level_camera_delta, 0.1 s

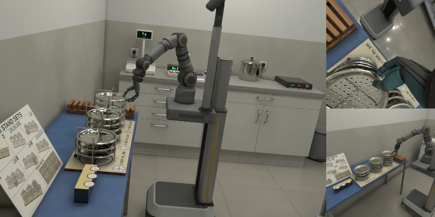R -166 501 1824, -78 61 -16, 63 77 -8, 14, tips 13 26 104, 19 53 105, 4 53 105. Base. Camera 1511, 3 29 96, 99 -10 0

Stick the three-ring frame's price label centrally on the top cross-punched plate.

R503498500500500500501t500500500i499501501m500500501
